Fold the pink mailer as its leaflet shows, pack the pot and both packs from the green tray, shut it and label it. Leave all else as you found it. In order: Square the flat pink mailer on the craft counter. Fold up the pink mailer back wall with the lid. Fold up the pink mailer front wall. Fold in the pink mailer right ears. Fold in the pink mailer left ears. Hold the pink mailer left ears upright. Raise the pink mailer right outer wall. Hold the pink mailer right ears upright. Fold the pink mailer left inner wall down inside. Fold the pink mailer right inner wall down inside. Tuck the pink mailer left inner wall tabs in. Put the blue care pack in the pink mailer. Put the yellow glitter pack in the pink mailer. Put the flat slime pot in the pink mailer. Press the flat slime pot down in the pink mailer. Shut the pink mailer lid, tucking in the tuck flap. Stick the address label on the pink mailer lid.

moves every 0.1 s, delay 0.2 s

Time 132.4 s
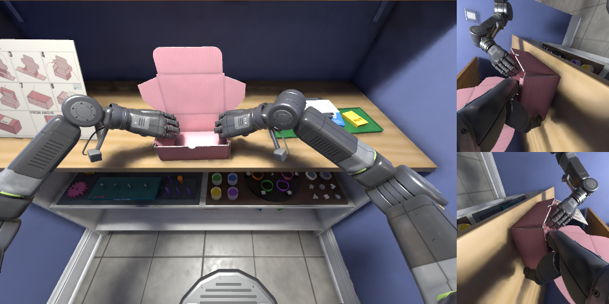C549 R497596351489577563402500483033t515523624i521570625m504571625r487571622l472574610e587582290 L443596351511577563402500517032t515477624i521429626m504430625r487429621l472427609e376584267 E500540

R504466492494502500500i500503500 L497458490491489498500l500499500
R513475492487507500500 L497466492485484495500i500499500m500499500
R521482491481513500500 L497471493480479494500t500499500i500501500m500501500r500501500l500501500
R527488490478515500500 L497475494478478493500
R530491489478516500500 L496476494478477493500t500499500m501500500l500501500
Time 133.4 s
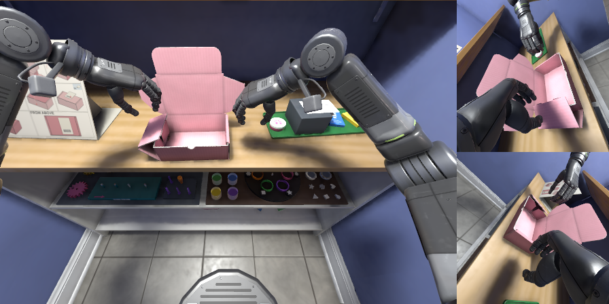C549 R516577343503598518402500518045t515517624i521577625m504577625r487577622l472580610e593567291 L438565342502599515411509455036t515478624i521427626m504426625r487426621l473424609e379565278 E500540

R556498520500527500500t500498500i500502500m500502500r500503500l500502500e526494482 L492481503481478490500t500501500l500501500
R557498523500527500500t500493500i500507500m500507500r500507500l500507499 L490482508484477486500
R558498524500527500500t500498500i500502500m500502500r500501500l501501499 L488484512488476482500
R558497523501528500500t500493500i500507500m500507500r500506500l501503500 L487485516490476480500e495499495
R557498522501528499500t500498500i500502500m500502500r500502500 L486486518490477480500
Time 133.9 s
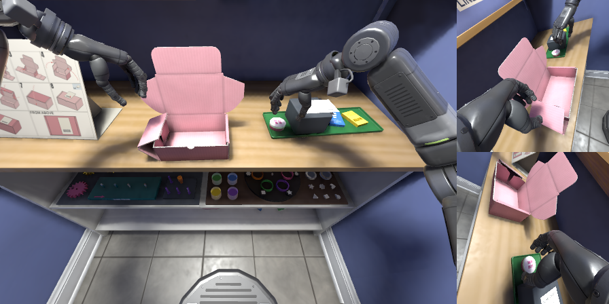C549 R544576353509599512421500562058t515511624i521583625m504583625r487584622l472586609e605565282 L434555343522597486437503422035t515478624i521429626m504428625r487428621l473426609e380560280 E500540

R556498521500527499500t500493500i500506500m500507500r500507500l500506499 L486487520491477481500
R555499521500527499500t500498500i500502500m500502500r500502500l500503499 L487489521491477481500i500501500
R555498521500527499500t500493500i500507500m500507500r500507500l500507497 L489494526493477481500i501500500
R553498520500527500500t501497500i500502500m500502500r500502500l500503499 L491499532495478482500t500498500i500501500m500502500r500502500l500502500
R553497521501528500500t501492500i500507500m500507500r500507500l499506498 L492506539498478483500t500496500i500503500m500501500
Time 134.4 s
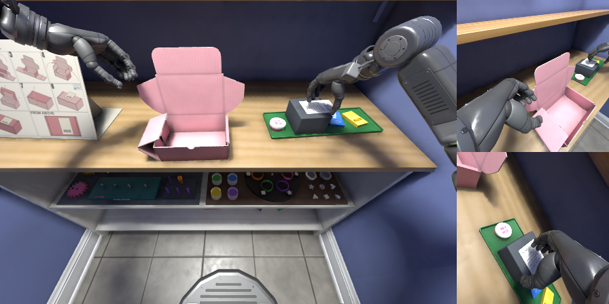C549 R574576365514599506460500592070t514505624i521589626m504590625r487590622l473591608e609562279 L429548354559580487476503403034t515478624i521429626m504428625r487428621l473426609e378562278 E500540

R552498521501527499500t500497500i500502500m500502500r500503500l500502499 L494511545501478484500t500498500i500502500m500502500
R551498520500527499500t500493500i500507500m500507500r500508500l500505498e492488509 L495515548503479485500t500497500i500503500r500501500l500501500
R547498519500526499500t500490499i500509499m500511500r500511500l500507496 L496515546503480486500t499500500i500500499
R530497512501517499500i500509499l500507497 L498510529503487492500t499500500i500499500
Ri500505499l499507497 L500503511502494497500t500501500i500499500
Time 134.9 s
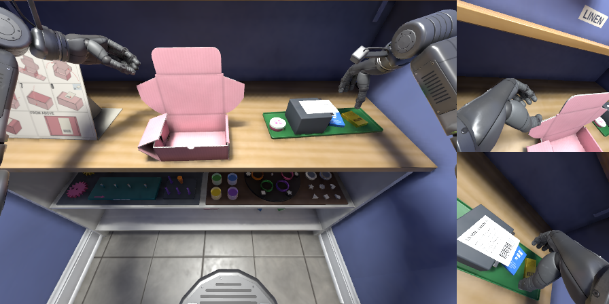C549 R601575375515599498508501600088t515495625i521598626m504598625r487599622l473596606e606557282 L426553377580558513514503401029t515475624i521432626m504430625r487430621l473428609e382569281 E500540

hold
hold
hold
hold
L500499499
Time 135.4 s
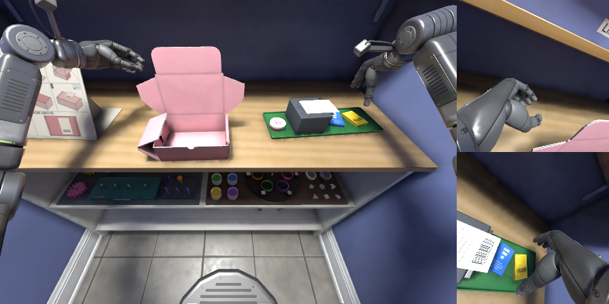C549 R606575377516599497518500598096t515488623i521605624m504606625r487607622l472603603e605557283 L426554383581554521523504403030t515476624i521431625m504431625r487430621l473428609e383571281 E500540

R499499500
R499499500
hold
hold
hold
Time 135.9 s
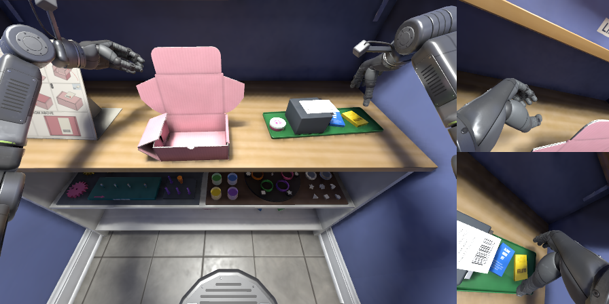C549 R606575377516599497518500598096t515488623i521606624m504606625r487607622l472603603e605557283 L426554383581554521523504403030t515476624i521431625m504431625r487430621l473428609e383571281 E500540

hold
Rr501499500
Ri501500500m501500500r500481501l500495502
Ri502500500m502500500r501451489l502470505
Ri502500500r502437460l506442488
Rm502500500r502457449l506444460
Rr502483460l506469454
Rr501498481l501494469
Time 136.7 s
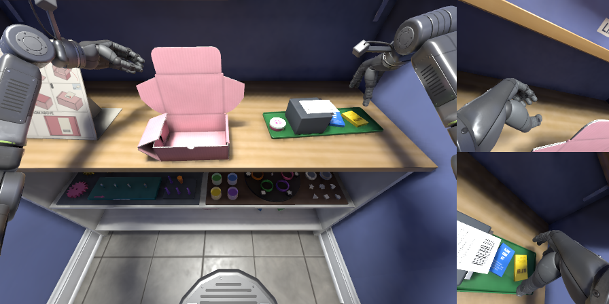C549 R606575377516599497518500598096t515488623i523605624m506606625r489541586l478544592e605557283 L426554383581554521523504403030t515476624i521431625m504431625r487430621l473428609e383571281 E500540

Rl500501491
Rr500501497l501500498
Rr500500498l500500498
Rl500500498
Rr500500499
Rl500501499
hold
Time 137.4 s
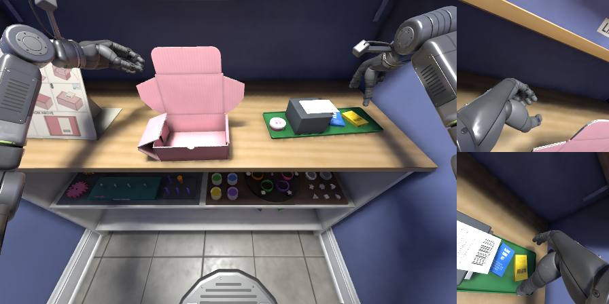C549 R606575377516599497518500598096t515488623i523605624m507606625r490540566l478539560e605557283 L426554383581554521523504403030t515476624i521431625m504431625r487430621l473428609e383571281 E500540

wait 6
R473499488500487500500t500503501i501497501m500496500 L501491477499509506500t500504500i500496500m500496500r500496500l500497500
R446500477500474500500t500507501i501494501m500497500 L503484455497518513500t500503500i500497500m500497500r500497500e488483492
R432500469500467500500t500507501i500493501m500495500 L503480444497523517500t500507500i500493500m500493500r500493500l500493500
R433499469500467500500t500506500i500494500m500495500 L504484447498523517500t500502500i500498500m500498500r500498500l500498500
R432500471500466501500t500505500i500495500m500495500 L505490455502523517500t500506500i500494500m500494500r500494500l500494500
R432501472499466501500t500505500i500495500m500493500e497506503 L506496463506523517500t500502500i500498500m500499500r500498500l500498500
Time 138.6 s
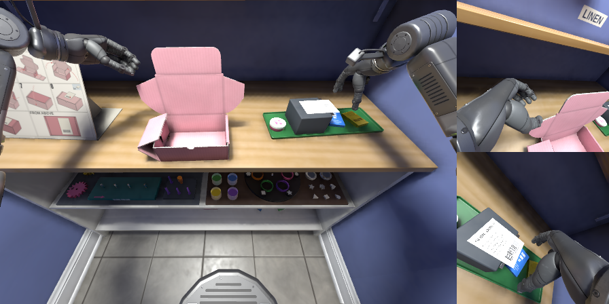C549 R585575369516599503483500599090t515495624i524598626m507602625r490540566l478539560e609562279 L426550366573568501499503400040t515480624i521426625m504425625r487425621l473423609e378564278 E500540

R431501472499466501500t500506500i500495500e493505507 L506503472511523517500t500506500i500494500m500495500r500494500l500494500
R433500472500467500500t500506500i500495500m500493500e489505510 L506507478513522517500t500502500i500498500m500499500r500499500l500499500
R432500471500466501500t500506500i500495500m500495500 L506509480514522517500t500506500i500495500m500494500r500495500l500495500
R432499471500466501500t500506500i500495500m500493500 L507510481514522517500t500502500i500499500m500498500r500499500l500499500
R434500473499467501500t500505500i500495500 L506511483514522516500t500505500i500495500m500495500r500495500l500496500
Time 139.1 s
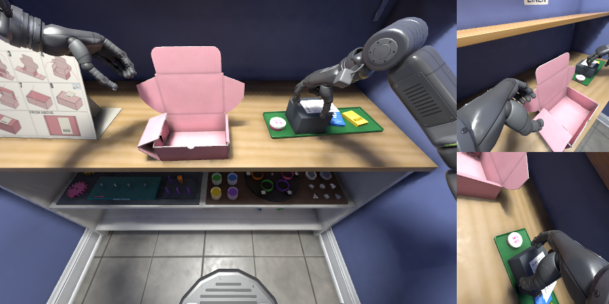C549 R550576355512599511431500572073t515503624i524590625m506592625r490540566l478539560e605565282 L428551349547588490459511410050t515486624i521420625m504421625r487420621l473418610e377562277 E500540

R434500475499468500500t500505500i500495500m500493500 L506511485515521515500t500502500i500498500m500498500r500498500l500498500
R434500480499471500500t500505500i500495500 L504512487517519511500t500504500i500496500m500496500r500496500l500497500
R434500486499476500500t500505500i500495500m500495500 L502513490519517506500t501501500i500499500m500499500r500499500
R434499495499484499500t500504500i500495500m500495500 L499515493522514497500
R435499502498491498500t500503500i500498500m500498500e448489523 L498516496524512490500i500501500m500501500e484528466
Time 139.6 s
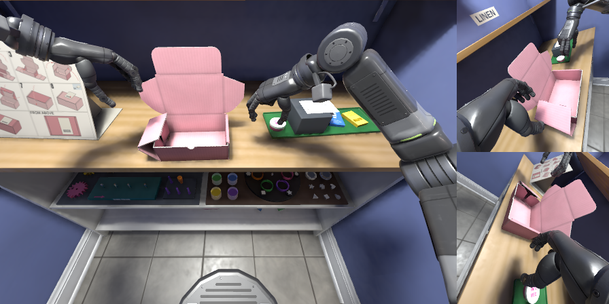C549 R516576344504599515403501524057t515511624i524583625m506583625r490540566l478539560e588567294 L430558342522598504426519435060t514491624i521416625m504415625r487415621l472413610e374567273 E500540

R437501507498494498500t500509499i500496499m500495499r500500498l501500498e446486520 L496518498525511486500
R443504508498495498500t500501500i500499500m500499500r500501500l501500500 L496518500525511486500t500498500i500502500m500502500r500502500l500501500
R455513507499497499500t500507500i500496500m500495500r500500499l500500499 L496520501525511486500t500495500m500501500l500502500
R469522506500498500500t500496501i500501501m500501501r500500501l500500501 L496521502525511486500t500498500i500502500m500502500l500501500
R484533503i500501500m500501500 L495523502525511486500t500496500i500503500l500502500
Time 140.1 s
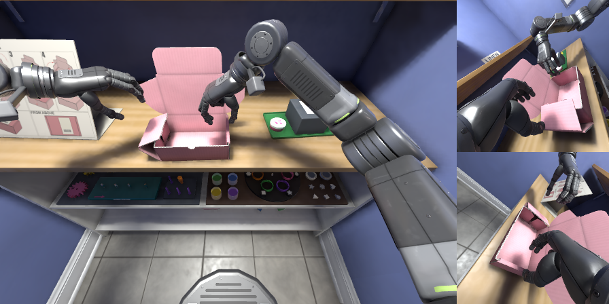C549 R484578346506599512401505509045t515518624i524578625m506578625r490540565l479539559e562562303 L429566343543582537423555468058t515490624i521417625m504417625r487416621l473413610e370583257 E500540

R494539501 L496525502524511487500t500501500i500501500l500501500
R499541499 L500526504519508490500
R501536499 L505527505512505494500i500499500
R501528499 L509526506506503498500
R501521499 L511526506
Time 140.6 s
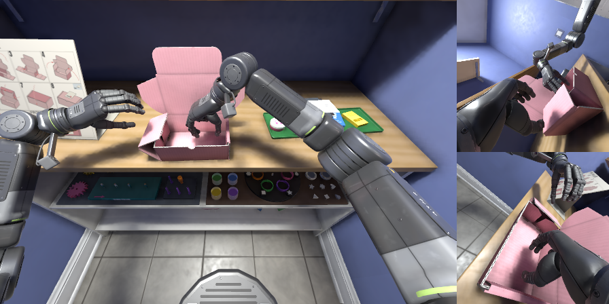C549 R477596347506599512400505508049t515515625i524578625m506579625r490540566l479539560e560572302 L428578345566552555436576506055t515488624i521419625m504418625r487417621l473415610e382604254 E500540

R501511499 L508516505
Ri501503501
hold
Ri501504501 L501499500
Ri501505502
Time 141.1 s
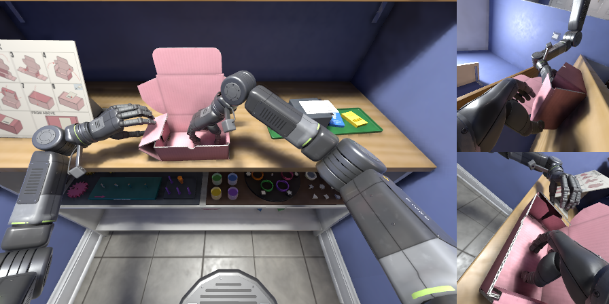C549 R476601348503599513400503507048t515515625i523576624m506579625r490540566l479539560e560575302 L431587348567549555437577509055t515488624i521418625m504418625r487417621l473415610e386607256 E500540

Ri501506502
Ri502507502
L502497500
Ri502508501
Ri502508501
Ri502509501
hold
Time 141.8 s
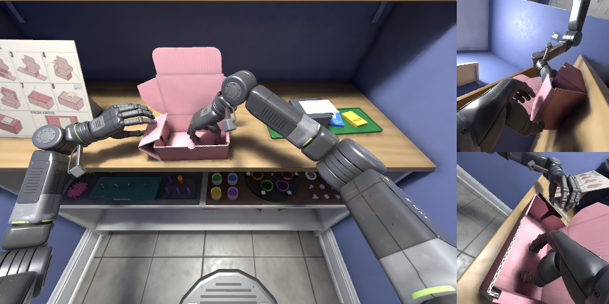C549 R476601348503599512400502507048t515515625i524576625m506579625r490540566l479539560e560575302 L431586349567549555436577509055t515488624i521418625m504418625r487417621l473415610e386607256 E500540

Ri502510501
L504499500r500501500
Ri502511501 L509500500
L514499501501500505500
L517497501502500514500
Ri501512501 L518495500503500522500t500497500i500502500m500501500r500505500l500504500e485479508
L517495500503500524500t500492500i500504500m500502500r500506500l500506500e484475509
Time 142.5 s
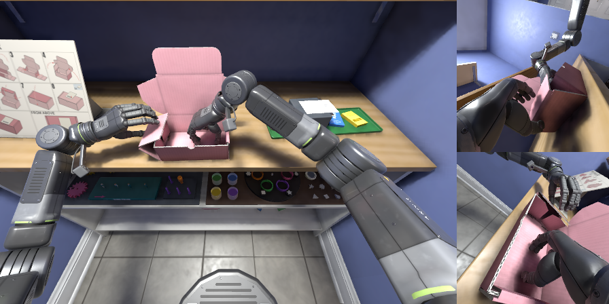C549 R476601348503599512400502508048t515515625i524577625m506579625r490540566l479539560e560575302 L435586349565552556433573510056t515489624i521418625m504418625r487418621l473415610e385606258 E500540

Ri501513501 L516497500503500523500t500488499i500506500m500503500
Ri502513501 L516498500503500521500t499500500i500499500m500501500r500497500l500498499
L516499500503500520500i500498500r500496500
Ri502513501 L515500500503500519500t500505500
Ri502513501 L512502501503500518500r501500500
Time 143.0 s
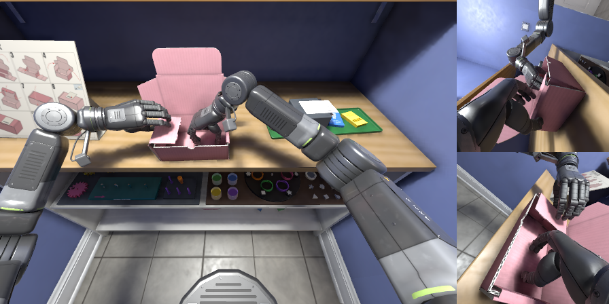C549 R477601348503599512400502507048t515515625i523577625m506579625r490540566l479539560e560575302 L442586349540570559409540513048t515484624i521421626m504420625r487421622l473419609e380595264 E500540

Ri502514501 L507504501503500518500
L504506500503500517500t500496500i500502500m500501500r500505500l500505500
R501511499 L503508499502500517500t500490499i500505499m500502499r500506500l500506500
L501511499501500513500t501480497i500510499m500505499
Ri502514500 L498515500t503470493i499515497m500508498
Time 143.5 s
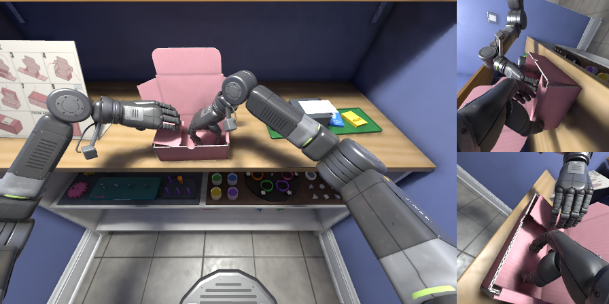C549 R477601348503599512400502507049t515514625i524578626m506579625r490540566l479539560e560575302 L446589350516576563401509514052t515487624i521421625m504420625r488422622l473420609e380589269 E500540

L496516501500501502500t504468491i499515497m500508498
L498511501t504468491i500514497m500509499r500501500l500501500
Ri502515500 L500506500500501500500t505472491i500512497m500508499r500506500l500507500
Ri502516500 L502504500499501500500i500511498m500508500r500508500l500508500
Ri502517500 L503504500499501501500t506476491i500510498m500507499r500509500l500509500
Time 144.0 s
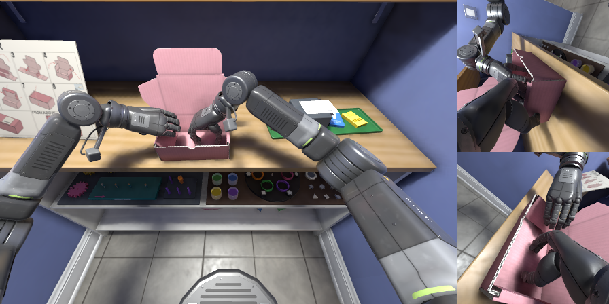C549 R477601348503599512400502508048t515514625i524576625m506579625r490540566l479539560e561575302 L443594350508576564401499514019t513468622i521437623m504432623r488426622l473424609e379589268 E500540

L503504500t506476491i500509498m500506499r500507500l500507500
Ri502517500 L503504500t506476491i500508498m500505500r500506500l500506500
Ri502517500 L502505501499501500500t506476490i499509497m500504499r500505500l500505500
L503505501499501501500t506475490i499511497m500504500r500504500l500504500
Ri502517500 Li499512496r500503500l500503500
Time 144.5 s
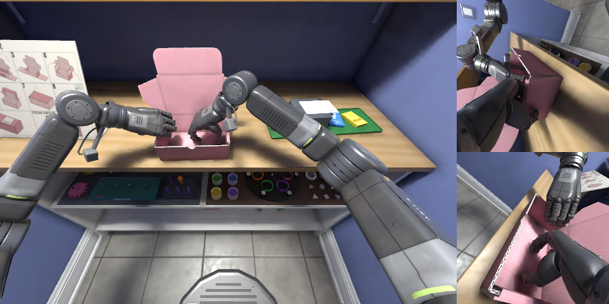C549 R477601348503599513400502508049t515514625i523578625m506579625r490540566l479539560e560575302 L441594351507576564401497514006t514463621i521443623m504442622r488438622l473436609e379588268 E500540

L504505501i500513495m500503500
Lm500503499
Ri503517500 L503505501499500496500
L502504501499501490500
L502503501499501485500
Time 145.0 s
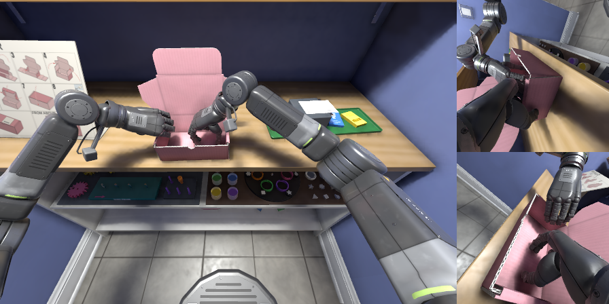C549 R477601349503599513400502508049t515514625i523579625m506579625r490540566l479539560e560575302 L441594351507576565401497514004t514462622i521443624m504444623r488441622l473440609e378589268 E500540

Ri503517501 L501502501500501484500
L501501501500501484500t507476489m501504498
L502501501500500483500m501505497
L501500501500500483500t507477490r500505498
L501499501500500483500m500507496
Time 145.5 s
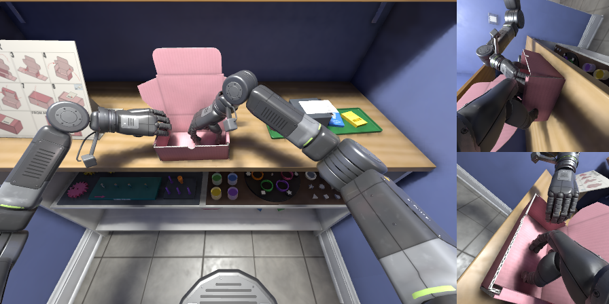C549 R477601348503599513400502508049t515514625i524578626m506579625r490540566l479539560e560575302 L441594350527572564404523514004t513461621i521443624m505442623r488441622l473440609e378594262 E500540

L501498501500501486500t508478490r501507497
Ri502518499
L503498501501500501500
L504500501500500510500
L506502501500500517500
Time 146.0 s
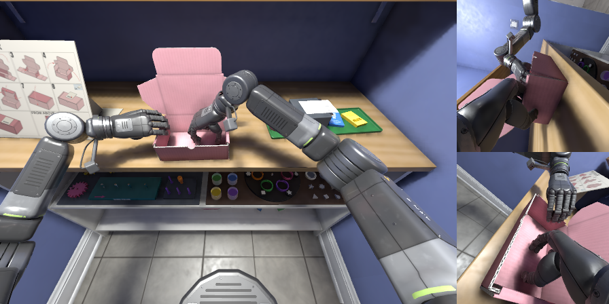C549 R477601348503599512400502507049t515514625i524578626m506579625r490540566l479539560e560575302 L441594350537567564408536515004t513461621i521443623m505441624r488439622l473440609e379598259 E500540

L506504501499500519500
L506506501499500520500
Ri503518499 L506508501498500520500
L506509501498500516500t508477490i499512495m500507496r500502499
L505510501498501509500
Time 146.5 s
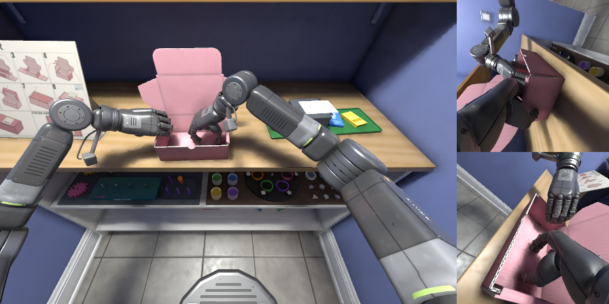C549 R477601349503599513400502508049t515514625i523579626m506579625r490540566l479539560e560575302 L441594351512575565401504514003t514462622i521443623m504444622r488444620l473440609e378590266 E500540

hold
Ri503517499 Lt504474488m500501501
hold
hold
L503508501
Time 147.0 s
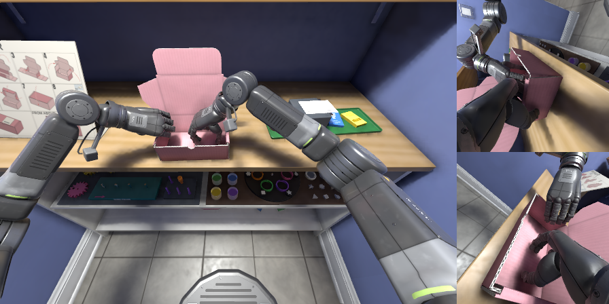C549 R477601349503599513400502508050t515514625i524579625m506579625r490540566l479539560e560575302 L441594351506576564401496514004t514462622i521443623m504444623r488445620l473440609e378588268 E500540

Ri503517500 L503508501499500499500
L502507501499501493500
L501506500499501487500
L501504500499501483500
L501502500499501482500e498512486
Ri503517501 L500501500500501482500t506475488m500504497r500503499
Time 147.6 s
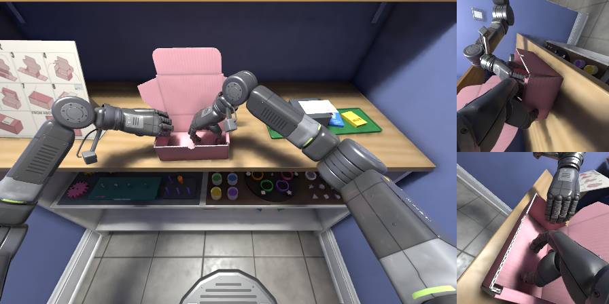C549 R477601349503599513400502508050t515514625i524579625m506579625r490540566l479539560e560575302 L441594350517574564402511514004t513462622i521443623m504443623r488443620l473440609e378591264 E500540

L500500500500501482500i499511495
Ri502517501 L500498500500500482500t506476489
L500497500500500483500r501507497
L500496500501500488500r501509496
L501496500501500495500i500511496m501507497
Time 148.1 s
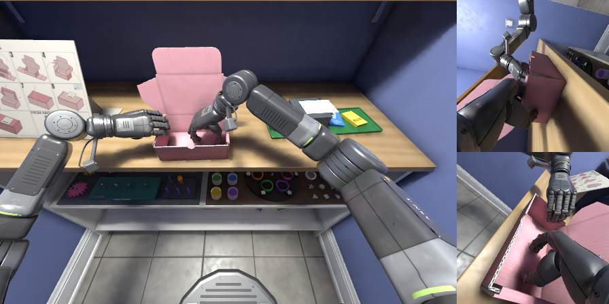C549 R477601348503599512400502507049t515514625i524579626m506579625r490540566l479539560e560575302 L441594350538567564409538515004t512461621i520443623m504441624r488439622l473440609e378598258 E500540

L503497500501500506500
L504499500500500515500t508476489i500510496
Ri502517499 L505501500500501520500
L506504500499501521500
L506506500499500522500i500511495r500506497
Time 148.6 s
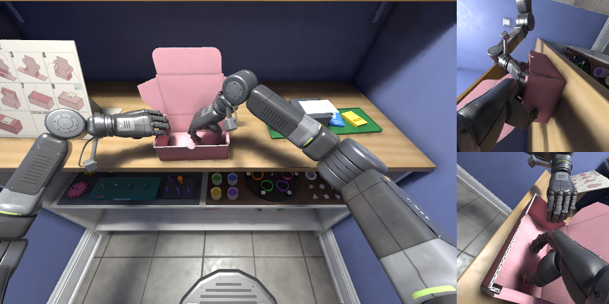C549 R477601348503599512400502507049t515514625i524579626m506579625r490540566l479539560e560575302 L441594350527571564404523515004t513461622i520443624m505442624r488441621l473440609e377594261 E500540

L506508499499500521500t507476489r500504498
L505508499498500513500m500504498
L504508499498501505500r500501500
hold
Ri502517500
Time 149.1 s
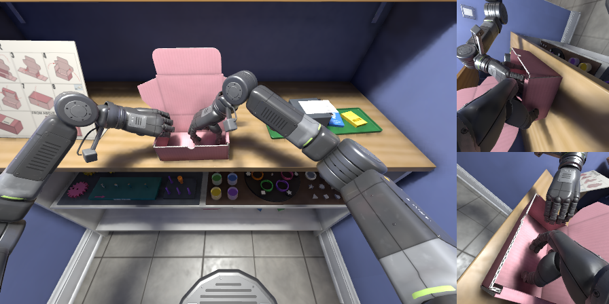C549 R477601348503599513400502508049t515514625i524579625m506579625r490540566l479539560e560575302 L441594351506576565401496514004t514462622i520443623m504444622r488446619l473440609e377587267 E500540

hold
L503512500t506480491i500509497m500501499r500499501
L503519500498501501500t505483494i500507498
L503525500t503485494m500499501
L503525500499500501500t502487495i500506498m500499501
L503519501499500501500t501487495i500505498m500498501
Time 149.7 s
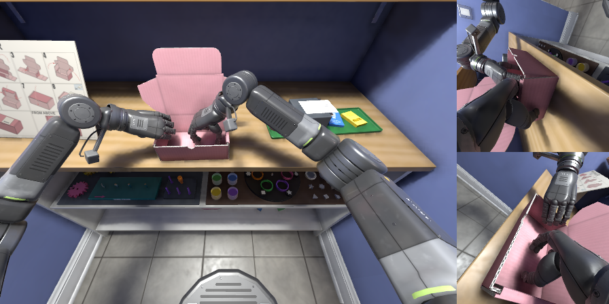C549 R477601348503599513400502508049t515514625i523579625m506579625r490540566l479539560e560575302 L441598350506577564401495515004t515462622i521442624m504443622r488444620l473440609e378589267 E500540

L502517501t502488496
Li500504499
Lt503488496
Li500503499
Ri503515499 Lt503488496
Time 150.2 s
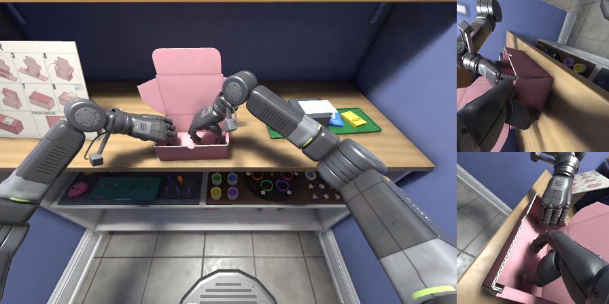C549 R477601349503599513400502508050t515514625i523580625m506579625r490540566l479539560e560575302 L441600351505578563401495514007t514464622i521443624m504442623r488444620l473440609e378589267 E500540

hold
Ri504515500
L501512501t503489496
L501511501t502492497i500502499
Ri503514500 L501509501t501497499i500501500
L501508501t500501500i500499500m500499500r500499500l500499500
L501506501t500501500i500498500m500498500r500498500l500498500
L500504501t500499500i500499500m500499500r500499500l500499500
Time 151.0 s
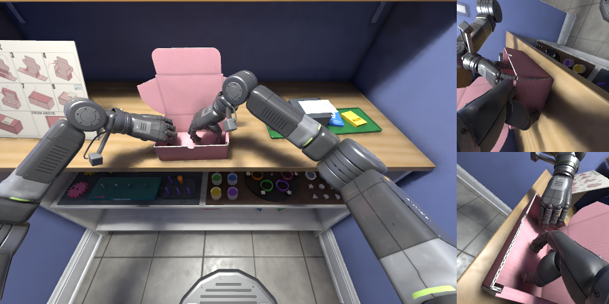C549 R477601349503599513400502508050t515514625i524580625m506579625r490540566l479539560e560575302 L441600350505578562401495514009t514466623i521442624m504441623r488444620l473440609e378589267 E500540

L498496505502500497500t500499500i500499500m500499500r500499500l500499500
L496490509502500495500t500503500i500496500m500496500r500496500l500496500
Ri503514501 L497495509t501509501i500491501m500491501r500487501l500490500
L499506504502501500500t501510501i500491501l500490500
Ri502514501 L501513500501501503500t501507501i500493501m500494501r500491501
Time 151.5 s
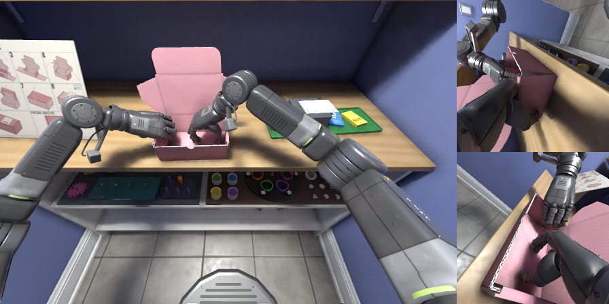C549 R477601348503599512400502508050t515514625i524579625m506579625r490540566l479539560e560575302 L440598352508577563401499514018t514470623i521437624m504436624r488438621l473434609e378589267 E500540

L500514499500500504500m500497501
L499513500i500498501
Ri502513500 Lr500499500
hold
Ri502512499
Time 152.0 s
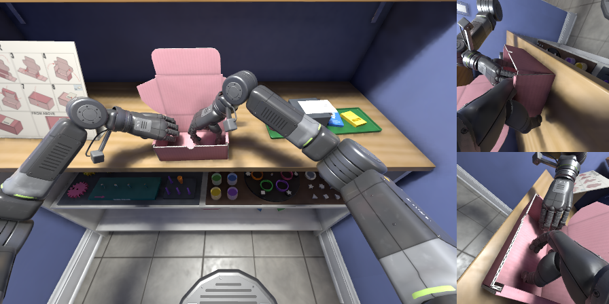C549 R477601349503599513400502508050t515514625i524580626m506579625r490540566l479539560e560575302 L441600353505578562401495514032t515477624i521430626m504430625r488429622l473427609e379589269 E500540

hold
hold
hold
hold
Ri502511501 L497496500503500498500
L497481499503500495500t500503500i500497499m500497500r500497500l500497500
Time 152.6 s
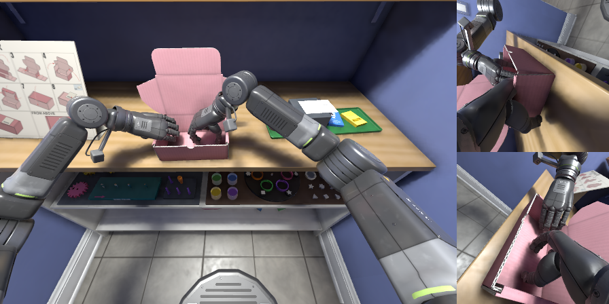C549 R477601348503599513400502508050t515514625i524580625m506579625r490540566l479539560e560575302 L441600352505579562401495514032t515477624i521430626m504430625r488429622l473427609e379589269 E500540

L498464497m500496500l500496500
L501455492502500497500i500497500m500497500l500497500
L502455490498497498500t500503500i500497500m500497500r500498500l500497500
L501460490493492497500t501502500i500499500m500499500l500499500
L499467492486486495500i500499500
